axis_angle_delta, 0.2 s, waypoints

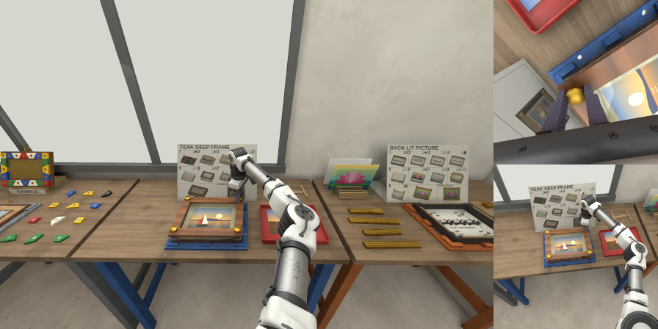R 888 42 69, -1 0 -100, -93 37 0, 25. Base. Camera 260 1 624, 86 1 -51, 1 -100 0

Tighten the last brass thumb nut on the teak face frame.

position: 0.1 0.0 0.0; rotation: 0.06 -0.24 -0.97 0.4; gripper: 4.0
base: 0.0 0.0 0.0
